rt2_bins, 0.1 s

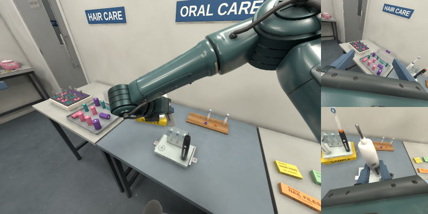R 472 -48 260, 58 -57 -58, -43 -82 37, 27. L 413 464 392, 97 11 -19, 12 -99 4, 110. Base. Head -3 34. Camera 117 -5 520, 82 -4 -57, -5 -100 0

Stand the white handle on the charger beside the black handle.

0 129 133 119 136 119 119 255 128 128 128 128 128 128 0 128 128 128 128 128
